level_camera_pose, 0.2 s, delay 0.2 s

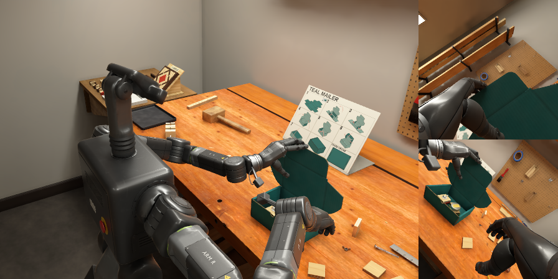R 274 733 818, 12 98 13, 67 -17 72, 69, tips 15 5 124, 21 88 125, 4 89 126, -13 89 121, -28 91 109. L 298 691 1160, 81 49 31, -46 87 -18, 96, tips 15 13 123, 21 -110 123, 4 -106 125, -13 -107 122, -28 -104 102. Base. Camera 934, 0 46 89, 100 0 0
R568683454512598513567483572069t500500500i500500500m500500500r500500500l500500500 L575673540581549531454587482096t500500500i500500500m500500500r500500500l500500500 B500500500

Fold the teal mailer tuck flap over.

R568683455512598513567483572069 L569675536581550531453587482092i500506503
